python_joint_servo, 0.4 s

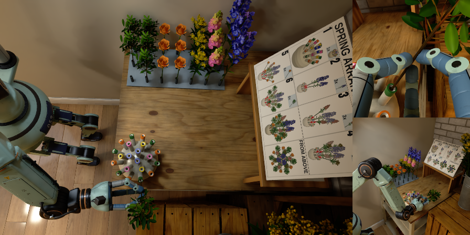R joints 50 33 113 -62 -74 156, 505 -319 182, 98 14 -16, 2 -80 -60, 9, tips 0 -7 144, 11 8 147, -14 9 148. Torso joints 204. Base. Camera 589 -324 955, 4 32 -95, 100 1 4
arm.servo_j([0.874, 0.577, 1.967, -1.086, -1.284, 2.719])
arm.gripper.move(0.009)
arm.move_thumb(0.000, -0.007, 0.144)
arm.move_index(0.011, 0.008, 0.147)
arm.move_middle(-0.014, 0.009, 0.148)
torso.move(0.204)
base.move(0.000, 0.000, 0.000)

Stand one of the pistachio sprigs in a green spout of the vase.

arm.servo_j([0.865, 0.589, 1.983, -1.071, -1.293, 2.691])
arm.gripper.move(0.000)
arm.move_thumb(0.000, 0.002, 0.140)
arm.move_index(0.008, 0.000, 0.143)
arm.move_middle(-0.012, 0.004, 0.146)
